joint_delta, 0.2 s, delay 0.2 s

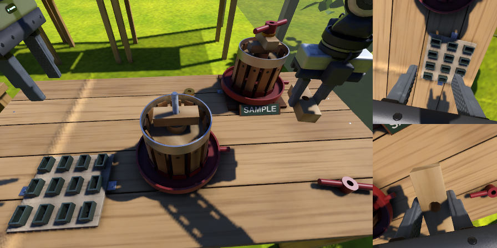R joints 112 64 -107 111 100 -90 56, 405 -291 192, 0 0 -100, -19 -98 0, 36. L joints 114 54 -90 112 -69 103 -30, 380 220 286, 0 0 -100, -100 0 0, 53. Torso joints 414. Base. Head -3 49. Camera 118 -5 464, 65 -4 -76, -6 -100 0

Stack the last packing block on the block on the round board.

R561395549478597445552490 L498501499501498498500500 T501 B500500500 E499500
